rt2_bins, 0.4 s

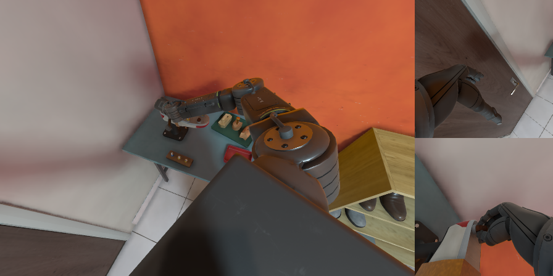R 644 -361 958, 40 -45 -80, 91 29 30, 4, tips 12 31 103, 20 52 105, 5 44 103, -8 35 47, -18 35 43. L 366 434 1553, 0 0 -100, -100 0 0, 81, tips 13 10 103, 18 -89 104, 3 -89 105, -11 -90 102, -24 -88 86. Base. Head -50 54. Camera 98 -56 1524, 38 -44 -81, -76 -65 0

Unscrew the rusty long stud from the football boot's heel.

0 128 128 128 129 129 139 228 125 102 140 131 146 134 129 137 131 128 128 128 128 128 128 128 128 128 128 128 128 0 128 128 128 128 128 128 128 128 128 128 128 128 128 128 128 128 128 128 128 128
